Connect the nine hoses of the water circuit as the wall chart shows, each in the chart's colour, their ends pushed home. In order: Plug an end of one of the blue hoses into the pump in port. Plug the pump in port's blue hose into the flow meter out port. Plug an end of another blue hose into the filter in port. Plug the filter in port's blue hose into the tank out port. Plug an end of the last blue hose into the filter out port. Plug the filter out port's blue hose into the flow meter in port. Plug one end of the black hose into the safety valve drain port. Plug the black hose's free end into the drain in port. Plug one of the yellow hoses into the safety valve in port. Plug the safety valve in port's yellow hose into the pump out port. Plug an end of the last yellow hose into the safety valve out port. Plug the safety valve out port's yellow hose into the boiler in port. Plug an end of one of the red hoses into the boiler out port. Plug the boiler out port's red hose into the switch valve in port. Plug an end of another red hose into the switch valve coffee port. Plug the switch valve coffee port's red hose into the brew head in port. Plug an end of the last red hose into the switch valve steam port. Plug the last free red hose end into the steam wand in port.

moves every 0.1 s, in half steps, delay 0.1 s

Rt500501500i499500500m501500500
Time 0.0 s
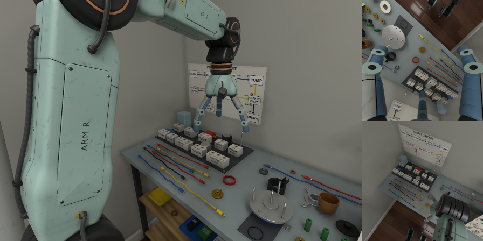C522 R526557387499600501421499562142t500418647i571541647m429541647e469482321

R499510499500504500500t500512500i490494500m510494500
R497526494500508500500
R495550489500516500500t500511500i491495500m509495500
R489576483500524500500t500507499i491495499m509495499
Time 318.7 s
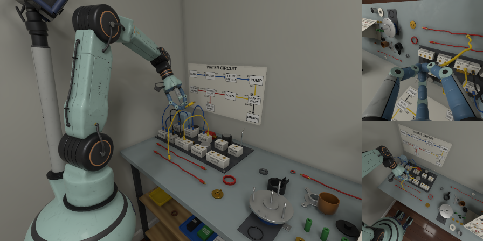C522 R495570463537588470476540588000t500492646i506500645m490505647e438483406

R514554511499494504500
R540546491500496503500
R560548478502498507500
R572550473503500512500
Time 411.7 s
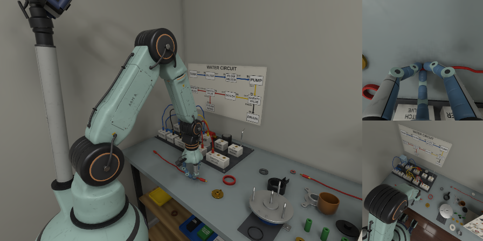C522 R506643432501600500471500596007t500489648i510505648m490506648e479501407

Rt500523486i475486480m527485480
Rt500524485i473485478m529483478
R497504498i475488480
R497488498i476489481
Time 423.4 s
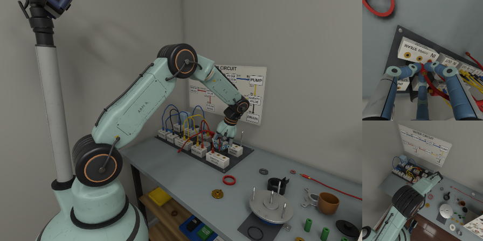C522 R541621458476595522440468573008t500489646i510506646m490506646e495512405

R495506509
hold
R500500500
hold
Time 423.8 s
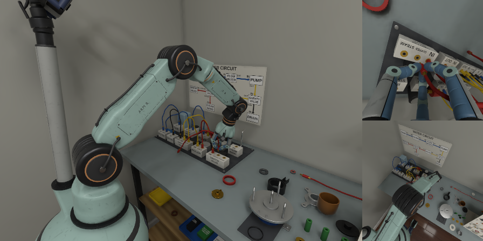C522 R540622460477595522440468573008t500489646i510506646m490506646e495513407

R500502500i481492488m520488487
R501512498t500514492i480491487m520488486
R500522497
R500522497
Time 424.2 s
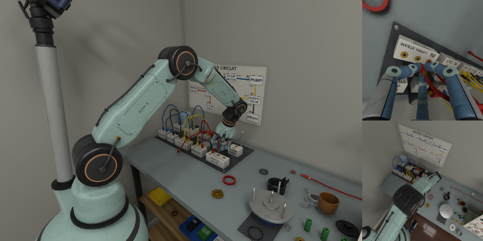C522 R540624459477595522440468573008t500489646i510506646m490506646e495513407

R501516498
R501508498
R500504500
hold
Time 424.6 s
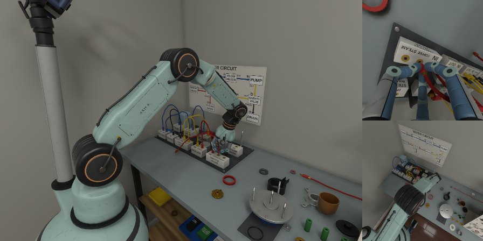C522 R540627459477595522440468573008t500489646i510506646m490506646e496515407

hold
R499500502498500499500
R499502504
R498504506
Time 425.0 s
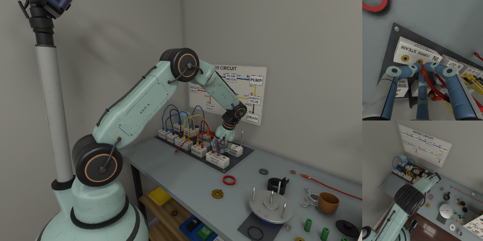C522 R540627459477595522440469574008t500489646i510506646m490506646e496515407

R499506504
R500506503
R502508501
Rt500516491i478490485m523486483
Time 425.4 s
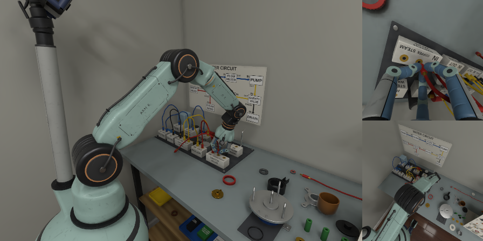C522 R540628460477595522440469574007t500489646i510506646m490506646e496515408

R500510500t500518489i475488482m525484480
Rt500520488i473486480m528483478
hold
Rm527483478
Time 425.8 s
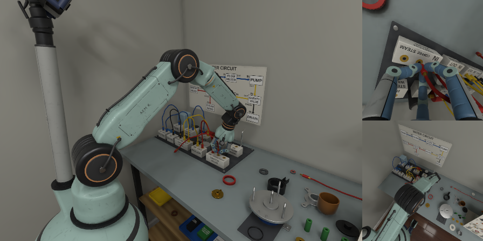C522 R540628460477595522440469574007t500490645i510506645m490507646e496516408

hold
R500508500
R500500500
R500492500
R501492498
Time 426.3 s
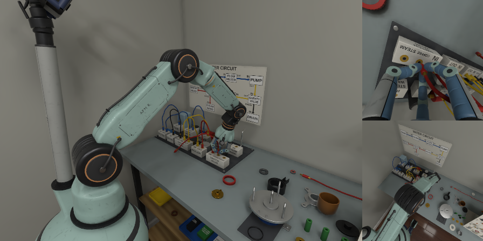C522 R540628460477595522440469574007t500489645i510506646m490506646e496516408

R504496495t500514492i479491486m522487484
R502502497t500513493i480491488m520487486
R501508498
R500510500
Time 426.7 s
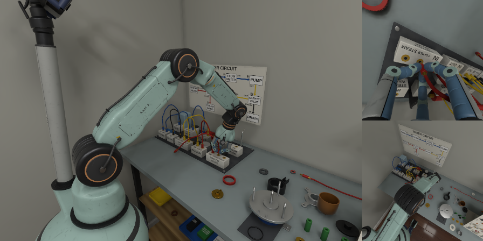C522 R541628459477595522440469574007t500489646i510506646m490506646e496515408

R500508500
R500506500t500515492i479490486m522487484
Rt500517490i476489483m524486481
Rt500519489i474487481m527484479
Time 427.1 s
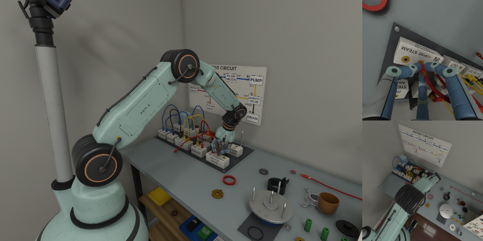C522 R541629459477595522440469574007t500489646i510506646m490506646e497516408

Rt500520488i473487480m528483478
hold
R500510500
R500514500
R500518500
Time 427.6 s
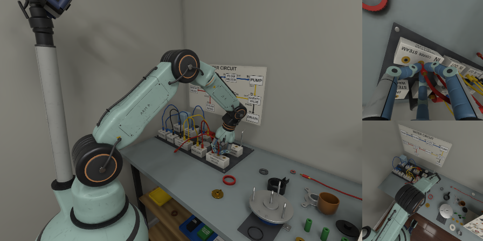C522 R541629459477595522440469574007t500489645i510506645m490506646e497516408

R499522502
hold
Rt500520488i474484480m527483479
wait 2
R499506502t500518489i475485481m526484480
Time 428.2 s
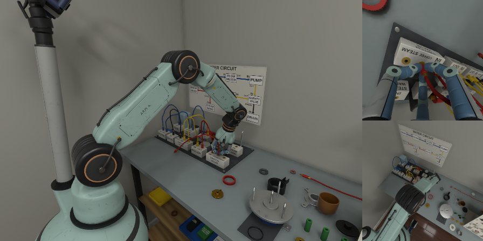C522 R541630459477595522440469573007t500490645i510506645m490507646e497517408

R499498502t500514492i481489487m520488486
R500498500t500505497i493496496m507496496
R500498500t500499500i500501500m499501500
Rt500498500i502502500m498502500
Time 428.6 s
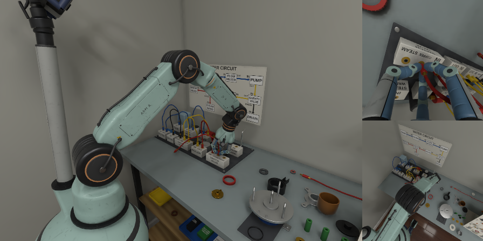C522 R541630459477595522440469574008t500489645i511506646m490507646e497516408

hold
hold
hold
R499494502
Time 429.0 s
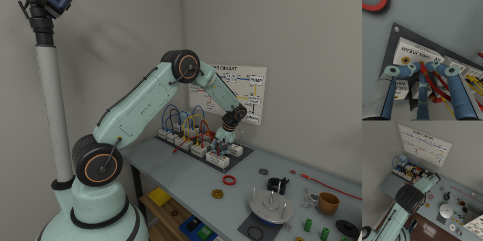C522 R541629459477595522440469574013t500487645i513508646m488509646e497516408

R498488503
R498482503
R497478500i499500499
R498484499
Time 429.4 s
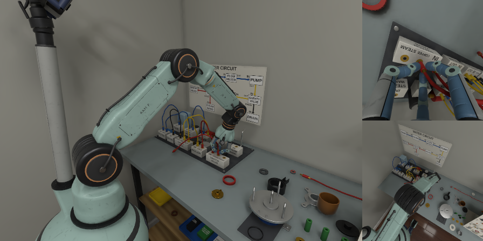C522 R540627460477595522440469574013t500486646i513508646m488509646e496515408

R500494500
hold
Rt500503501i499499501m503497500
hold
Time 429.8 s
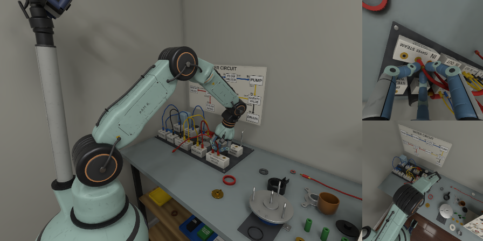C522 R540625460477595522440469574013t500487645i512508645m488509646e495514407

Rt500498501
Ri497498501m504497500
hold
Ri497498500m504498500
